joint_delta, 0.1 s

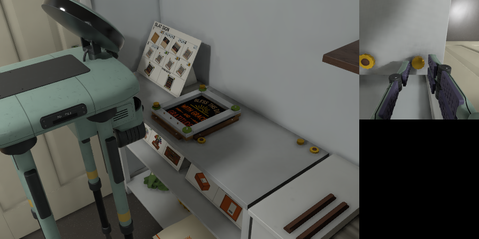R joints -90 104 90 40 81 101 139, 468 638 51, -1 0 -100, -100 0 1, 32. Torso joints 569. Base. Camera -186 -972 848, 46 70 -55, 81 -58 -5

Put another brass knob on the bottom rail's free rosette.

R500491503505503491496500
